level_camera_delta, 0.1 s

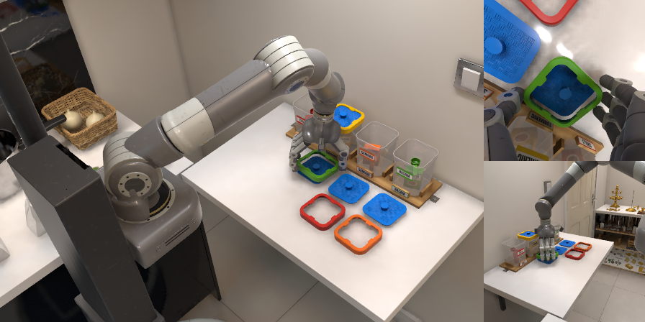R 109 1148 1224, -11 99 0, -98 -11 18, 125, tips 0 -78 176, 30 65 178, 0 71 178, -30 64 178. Camera 1193, -8 67 74, 99 11 0

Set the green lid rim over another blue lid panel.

R497507501500500500485t500504501i500500500m500494501r500499500
